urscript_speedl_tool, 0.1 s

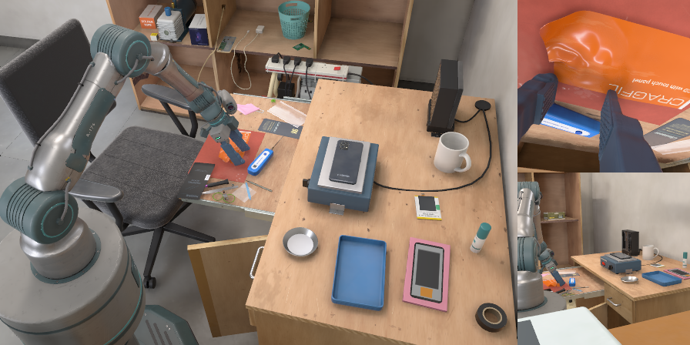R -111 1096 1163, 48 88 -2, 20 -8 98, 53. Camera 1115, -4 72 69, 100 6 0

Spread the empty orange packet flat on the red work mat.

speedl(in_tool([-0.039, 0.005, -0.073, 0.00, 0.00, 0.00]), a=5)
rq_move(105)
